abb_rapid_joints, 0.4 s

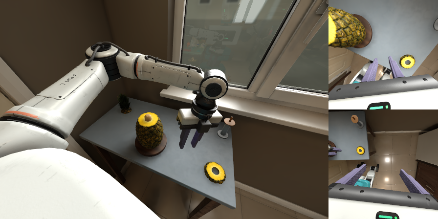R joints -21 140 47 88 -44 102 -147, 402 -282 413, 0 0 -100, 0 -100 0, 128. L joints 101 27 -99 104 103 -90 119, 398 99 137, -9 8 -99, 68 -73 -12, 41. Torso joints 394. Base. Head 33 40. Camera 142 46 523, 65 41 -64, 54 -84 0
T_ROB_R: MoveAbsJ [-21.3,139.9,46.8,88.0,-43.7,102.3,-146.7], vmax, fine, tool0;
T_ROB_R: g_MoveTo 128.0;
T_ROB_L: MoveAbsJ [101.5,26.7,-98.9,104.4,102.7,-89.7,119.3], vmax, fine, tool0;
T_ROB_L: g_MoveTo 40.5;
Set_torso [394.5];
Set_base [0.0,0.0,0.0];
Set_head [32.5,40.1];

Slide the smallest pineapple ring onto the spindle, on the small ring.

T_ROB_R: MoveAbsJ [-21.3,139.9,46.8,88.1,-43.7,102.2,-146.7], vmax, fine, tool0;
T_ROB_L: MoveAbsJ [94.8,14.1,-102.5,96.3,97.0,-83.5,121.2], vmax, fine, tool0;
